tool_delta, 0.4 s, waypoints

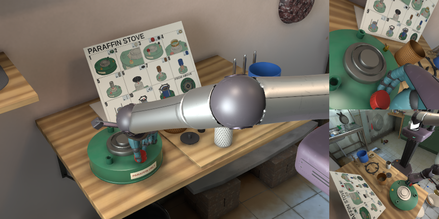R -106 780 931, -1 100 1, 13 0 99, 27, tips 13 24 124, 24 65 125, 6 67 125, -10 43 56, -22 42 51. Base. Camera 868, -2 56 83, 100 4 0

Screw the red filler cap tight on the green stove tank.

R501497500500500500506t500496500i500504500m500504500r500499500l501499501 B500500500
